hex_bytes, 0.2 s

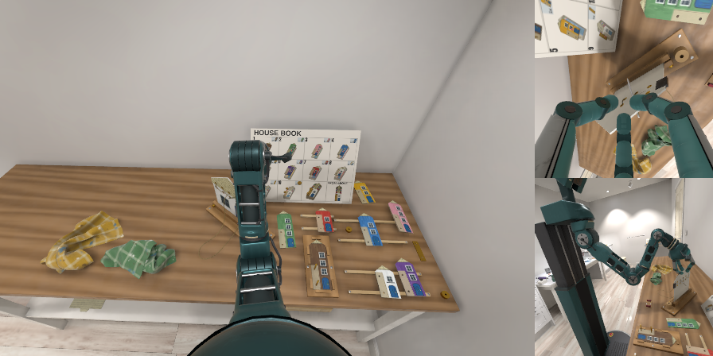R -57 502 473, -18 94 28, -35 20 -92, 17, tips 0 -17 153, 15 9 152, -14 8 153. Base. Camera 755, 0 72 69, 100 0 0

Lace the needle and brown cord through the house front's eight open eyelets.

7A08B078BA0D99F7A4E2D800800800800800800800800800800800800
